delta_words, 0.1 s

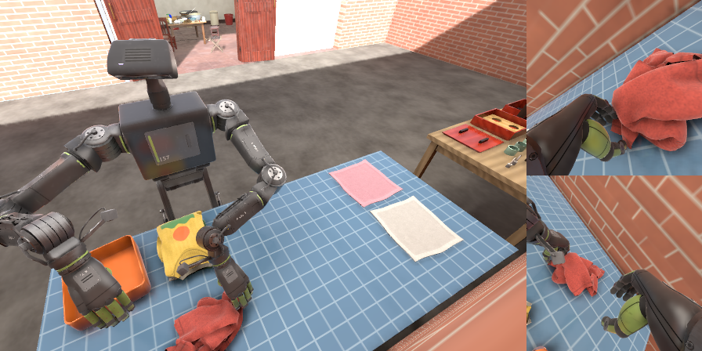R -336 602 218, 1 100 0, 76 0 -65, 45, tips 15 17 124, 21 77 126, 4 77 125, -13 77 121, -28 79 109. L -96 796 297, 0 100 1, -64 0 77, 42, tips 15 -18 124, 21 -75 125, 4 -75 125, -12 -76 122, -27 -78 109. Base. Camera 1607, 0 68 74, 100 0 0

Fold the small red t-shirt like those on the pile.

R right 0 close 1t500500500i500500500m500500500r500500500l500500500 L down 16 tipaway 0 open 1t500500500m500500500r500501500l500500500
